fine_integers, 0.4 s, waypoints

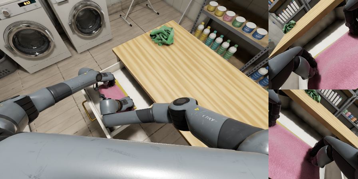R 399 83 711, 0 1 -100, 64 -77 -1, 5, tips 17 36 124, 24 58 125, 6 58 124, -14 58 121. L 549 210 707, 0 0 -100, -64 77 0, 5, tips 17 -36 123, 24 -57 125, 6 -57 124, -13 -57 121. Base. Head 5 62. Camera 114 6 1482, 47 4 -88, 9 -100 0
39940,8290,71110,-29488,-10616,-90,485,1697,3630,12393,2444,5761,12490,560,5770,12444,-1355,5789,12082,54908,21004,70744,10748,-29516,-16,498,1657,-3596,12281,2442,-5739,12488,560,-5749,12424,-1349,-5724,12073,0,0,0,855,10801

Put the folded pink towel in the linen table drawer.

40287,7901,70966,-29715,-10556,-149,476,1682,3615,12396,2457,5801,12488,560,5764,12447,-1376,5823,12085,55178,20608,70601,10768,-29574,160,0,1716,-4191,12222,2427,-5444,12380,560,-5449,12323,-1316,-5160,12077,3,0,-3,833,10790
